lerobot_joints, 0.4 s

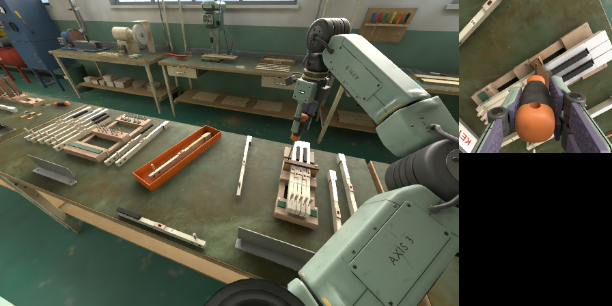R joints 43 109 -72 77 -75 111 -19, 772 -24 240, 0 0 -100, 85 -53 0, 31. Torso joints 601. Base. Camera 235 29 539, 71 26 -66, 34 -94 0
{"j1.pos": 43.4, "j2.pos": 109.1, "j3.pos": -72.0, "j4.pos": 76.6, "j5.pos": -74.5, "j6.pos": 111.3, "j7.pos": -18.7, "grip.pos": 26, "t1.pos": 601.1, "forward.pos": 0.0, "left.pos": 0.0, "turn_left.pos": 0.0}

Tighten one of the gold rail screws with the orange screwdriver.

{"j1.pos": 44.4, "j2.pos": 112.2, "j3.pos": -76.1, "j4.pos": 76.8, "j5.pos": -70.4, "j6.pos": 107.6, "j7.pos": 29.6, "grip.pos": 18, "t1.pos": 600.9, "forward.pos": 0.0, "left.pos": 0.0, "turn_left.pos": 0.0}
